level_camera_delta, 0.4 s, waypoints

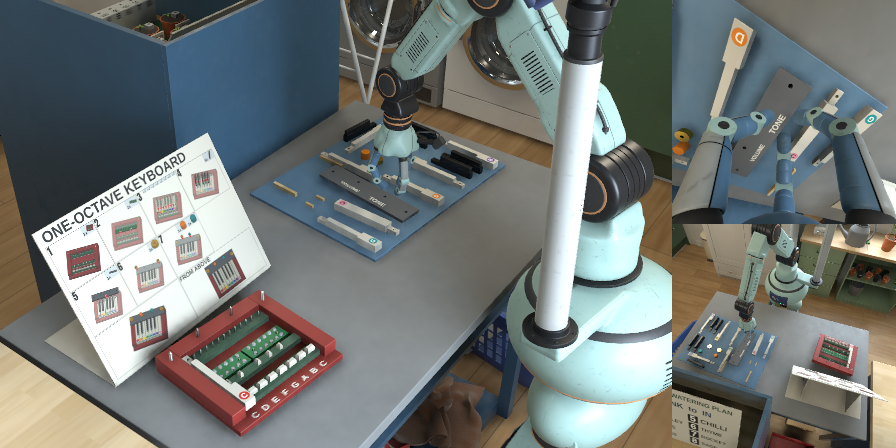R 139 1060 1615, 0 100 0, -66 0 -75, 26, tips 0 -21 147, 18 11 147, -18 10 147. Base. Camera 1140, 1 59 81, 100 -1 0

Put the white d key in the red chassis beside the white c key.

R541519569500500500499t500500500i500500500m500500500
